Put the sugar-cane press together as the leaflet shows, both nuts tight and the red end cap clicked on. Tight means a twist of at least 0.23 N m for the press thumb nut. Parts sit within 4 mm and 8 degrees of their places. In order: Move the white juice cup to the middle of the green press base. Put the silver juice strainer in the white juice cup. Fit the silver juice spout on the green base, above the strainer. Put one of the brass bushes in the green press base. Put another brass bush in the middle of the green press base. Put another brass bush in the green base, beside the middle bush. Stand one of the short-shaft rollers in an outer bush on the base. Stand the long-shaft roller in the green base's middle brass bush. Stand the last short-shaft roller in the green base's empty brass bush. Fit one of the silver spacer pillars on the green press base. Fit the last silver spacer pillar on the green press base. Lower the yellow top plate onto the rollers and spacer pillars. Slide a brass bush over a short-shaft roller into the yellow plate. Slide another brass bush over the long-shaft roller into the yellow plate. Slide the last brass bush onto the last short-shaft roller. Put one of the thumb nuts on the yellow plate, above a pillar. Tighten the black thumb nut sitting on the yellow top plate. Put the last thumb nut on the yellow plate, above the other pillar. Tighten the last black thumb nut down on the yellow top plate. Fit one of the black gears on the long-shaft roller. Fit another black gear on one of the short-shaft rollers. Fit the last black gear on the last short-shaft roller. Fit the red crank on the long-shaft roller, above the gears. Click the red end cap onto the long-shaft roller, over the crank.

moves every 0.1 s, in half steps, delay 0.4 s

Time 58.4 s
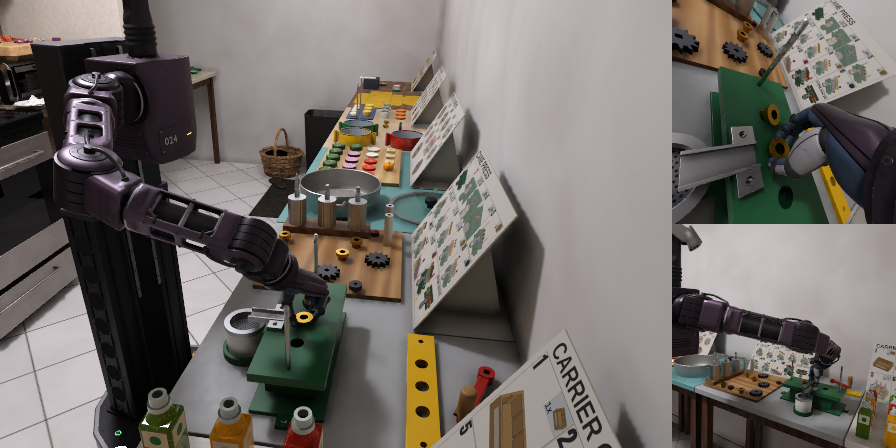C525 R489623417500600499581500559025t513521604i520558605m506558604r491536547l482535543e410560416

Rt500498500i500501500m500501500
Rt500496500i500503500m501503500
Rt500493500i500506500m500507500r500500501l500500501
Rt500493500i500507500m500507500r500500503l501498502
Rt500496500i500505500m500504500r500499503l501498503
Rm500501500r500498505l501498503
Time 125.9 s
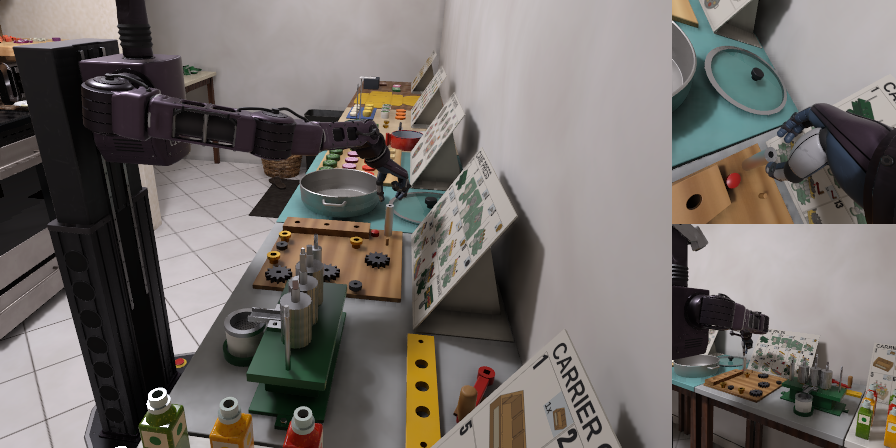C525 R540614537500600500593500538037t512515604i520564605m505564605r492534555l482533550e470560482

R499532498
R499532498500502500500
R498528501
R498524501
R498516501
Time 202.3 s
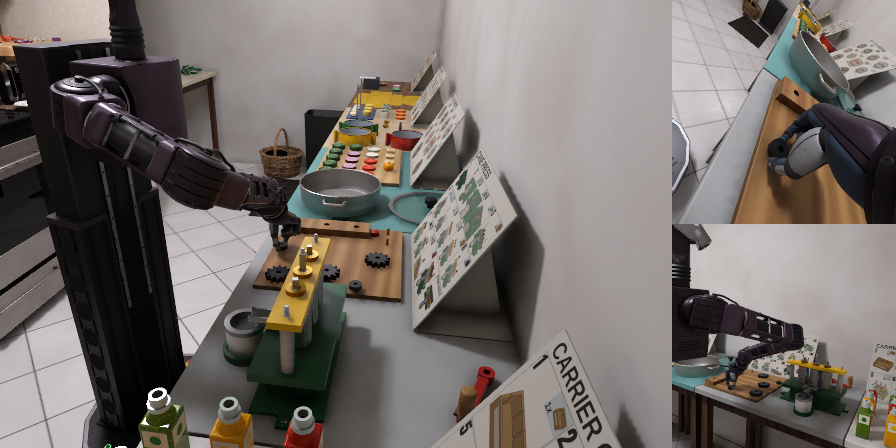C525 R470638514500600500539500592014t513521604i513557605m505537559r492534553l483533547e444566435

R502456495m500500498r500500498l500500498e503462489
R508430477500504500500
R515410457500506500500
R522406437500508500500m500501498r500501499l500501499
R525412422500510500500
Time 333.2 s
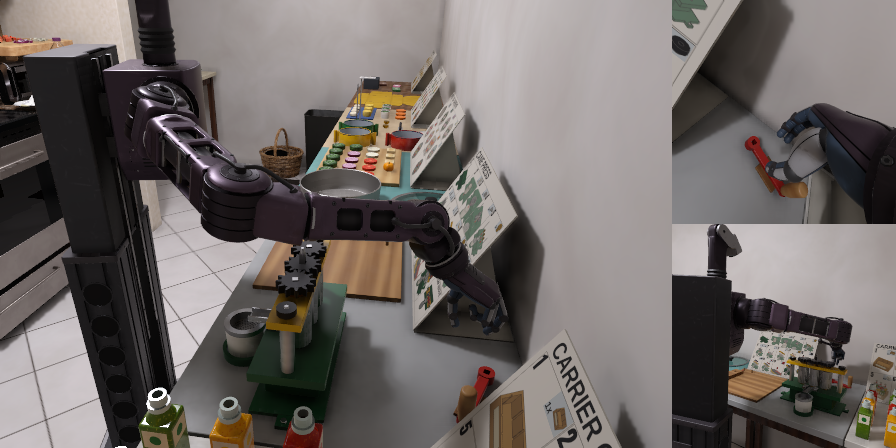C525 R558616401500600501596500473035t513515604i520563605m505563605r492534555l482533550e469559395

R498522501499504498500
hold
hold
hold
hold
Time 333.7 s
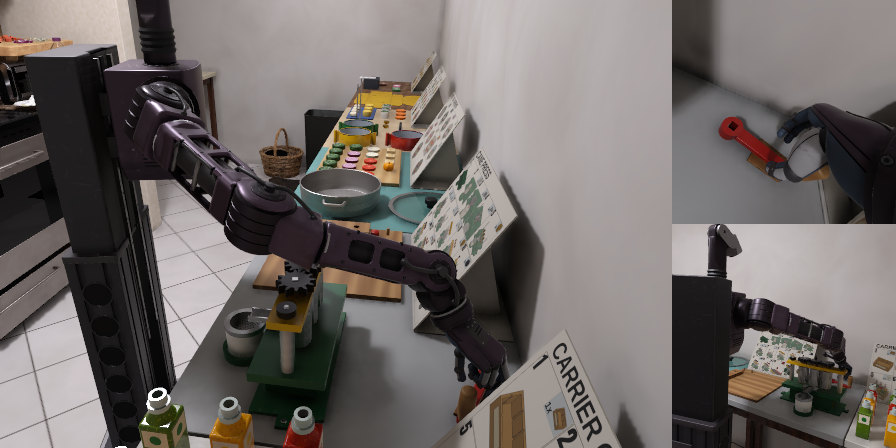C525 R559634391500600500583500445035t513515604i520563605m505563605r492534555l482533550e475568403

R499510503
R499520503
R499526503
R499522503
R498516501
R498512501t500506500i500495500m500494500
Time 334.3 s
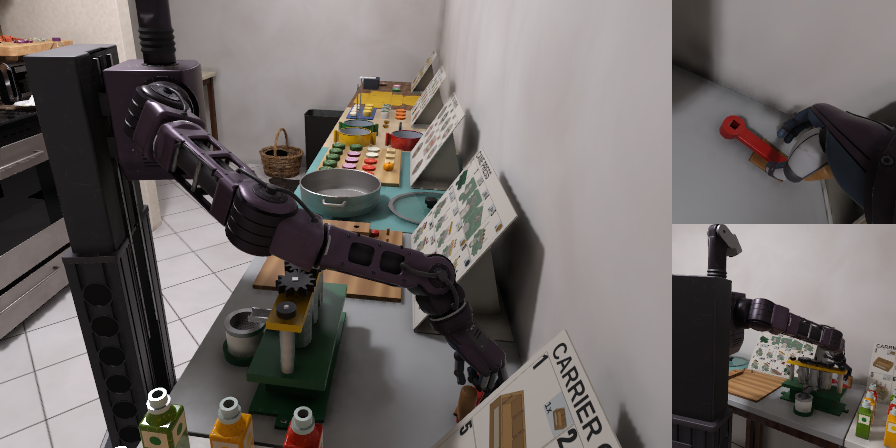C525 R559636391500600500583500445035t513515604i520563605m505563605r492534555l482533550e475569404

R498506501t500512500i500489500m500488500
R499502503i500489500m500488500
Rt500506500i500492500m500494499
Rt500505498i500500499m500496497r500500499
Rt501505498r500500498l500500498
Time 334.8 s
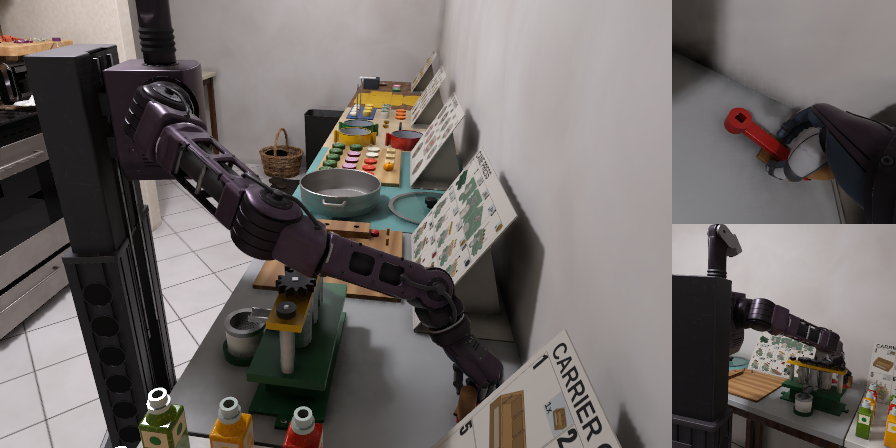C525 R560641391500600500583500445030t513518604i520560605m505561606r492534555l482533550e477572406

Rt501511497i499495498m500491497r500500497
R497502502t501512498
Rt501511497i499493499m499490497r500500498l500500498
Rt501511497i499492498r500501498
Rt501512496i499491498m499491497
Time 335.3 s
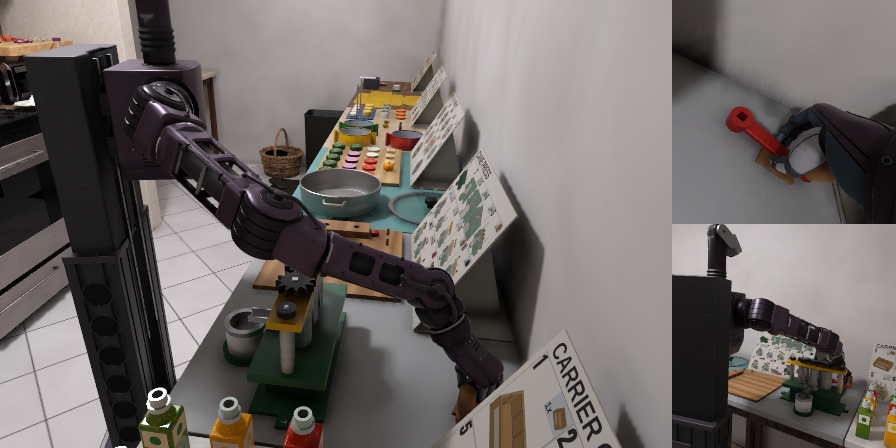C525 R560641391500600500583500445018t513525604i520554605m505557605r492534554l482533549e477572407

Rt501514495i499490497r500501498l501501499
hold
Rt501516495i498490497m500492497l500501499
Rt502517494m500491497r500500499l500500499
Rt502518493i498489496m500491496l500500499
Rt502519492i499488496m500490496r500501498l500500499
R497498502t502521492
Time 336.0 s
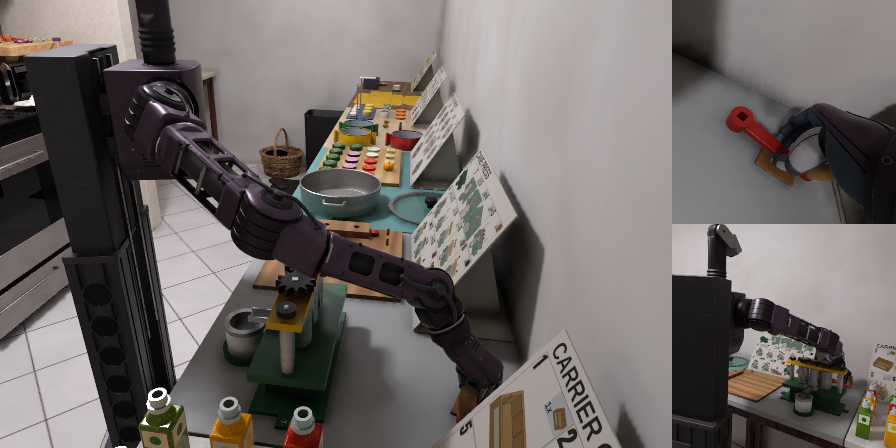C525 R560641391501600500583500445013t513527604i519553605m505553605r492535550l482534545e477572407

R497482502t502522491i498487495m499490496l500501499
R498456501500496500500
R497420499500490500500t503523490m499488495r500500499
R494394497500482500500e479446459
R489380492500474500500e471440457
R484380484500468500500e466446460
R476382474501462502500
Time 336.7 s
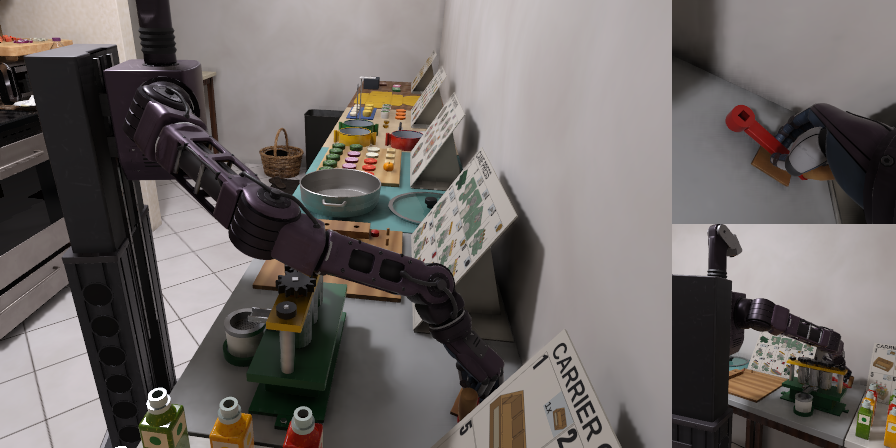C525 R560637391500600500584500445013t512527604i520552605m505553605r492536548l482535544e476570405

R469386462501460502500
R460396449500458500500
R451410438500460500500
R442422429500464500500
R440432426500468500500
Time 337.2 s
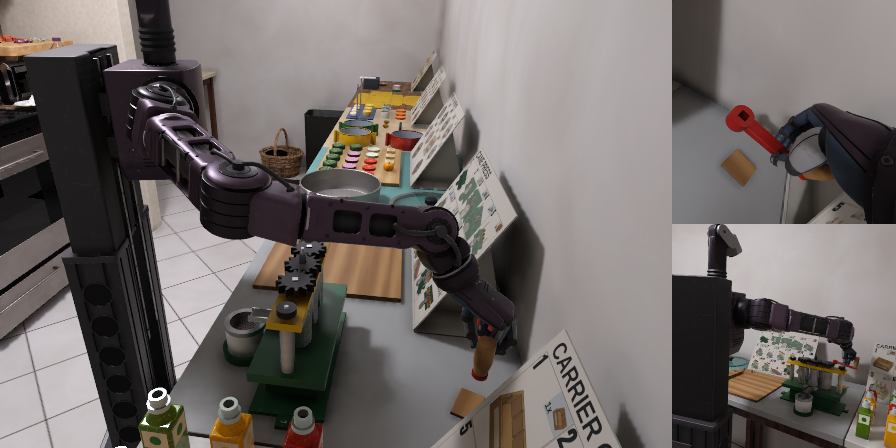C525 R557609388500600500594500467013t512527604i519552605m506553606r492536547l482535544e467557394

R447442434500474500500
R458448446500480500500
R472460467500488500500
R484472484
R492484493498498501500
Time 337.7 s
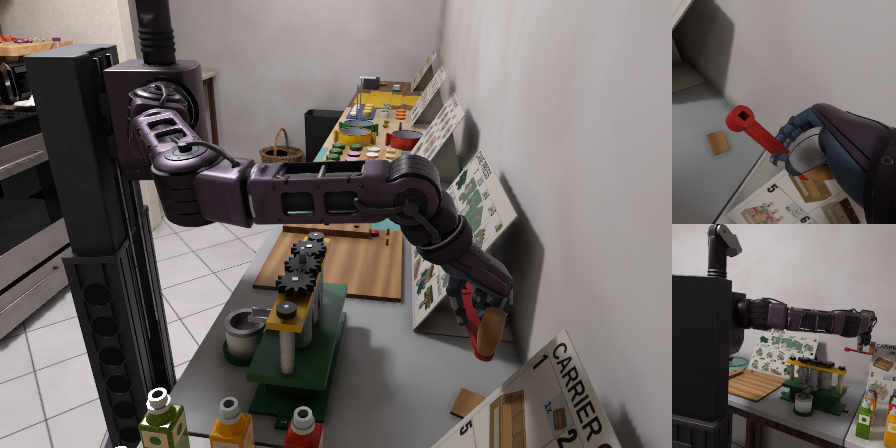C525 R543585369500600500600500502013t512527604i519552605m506553606r492536547l482535544e457549387

hold
R499496503
hold
B500501500
B497508496
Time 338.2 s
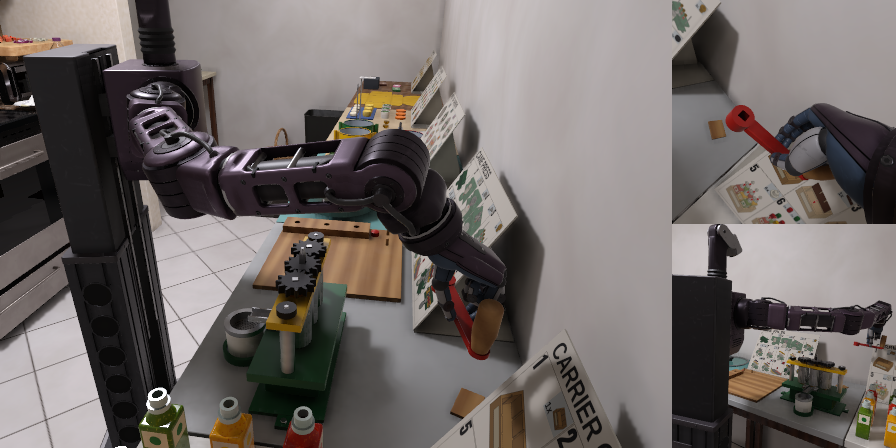C525 R538578362500600500599500510013t512527604i519552605m506553606r492536547l482535544e457547387

B493522489
B489536482
B487547477
B485554474
Rt505523490l500500499 B485554474
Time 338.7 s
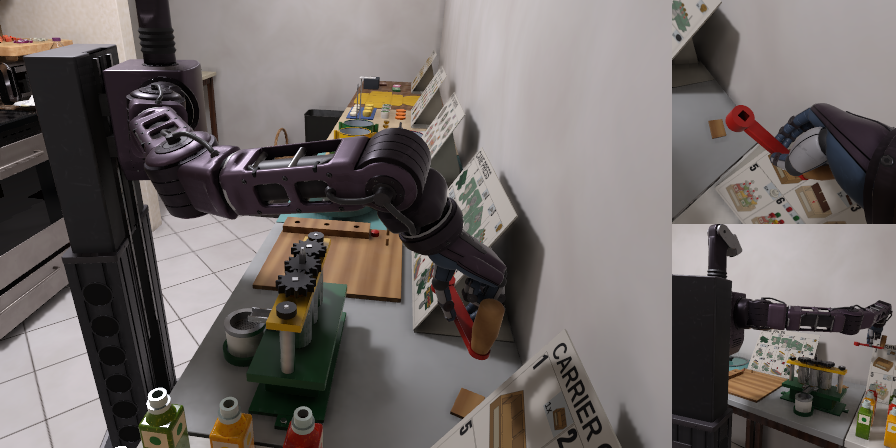C525 R537579362499600500600500510013t512527604i519552605m506553606r492536547l482535544e454546390

B486549476
B489538481
B493525487
B497511494
B498511494
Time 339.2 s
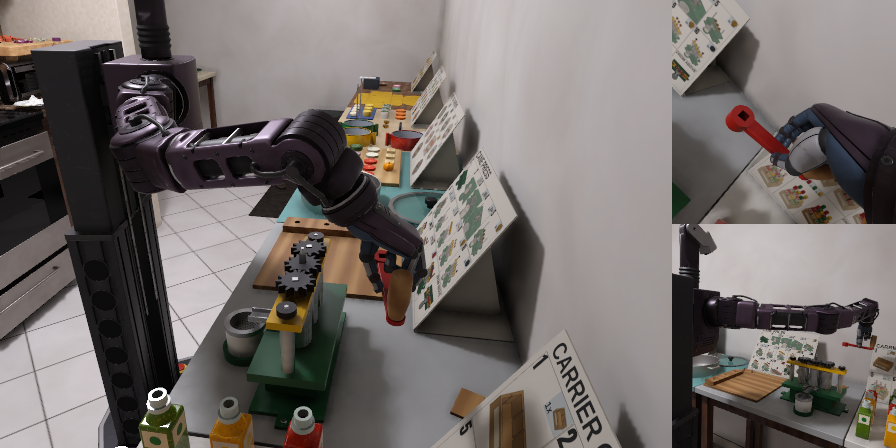C525 R514577378500600500600500501013t513527604i519552605m506552606r492536547l481535543e435546412

B498523488
Rt501523490i498486495 B497539480
B497550474
B496554472
B496551473
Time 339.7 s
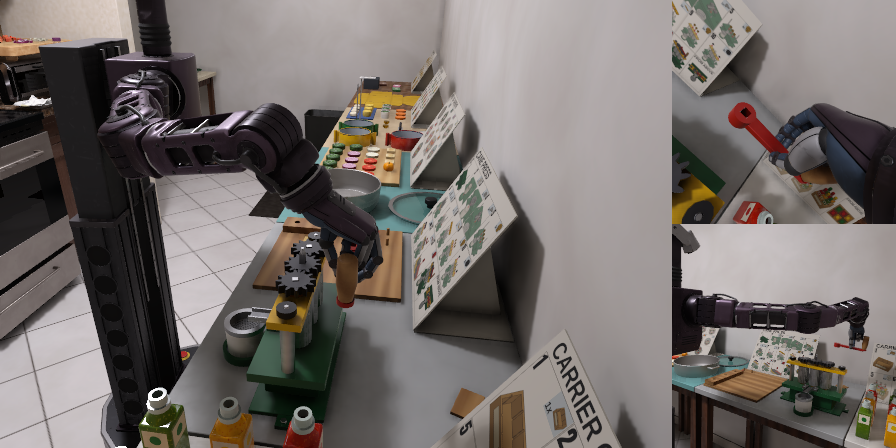C525 R506578382500600500600500497013t515527604i519553605m506552605r492536547l481535543e430547419

B497543478
B498529485
B499513493
hold
hold
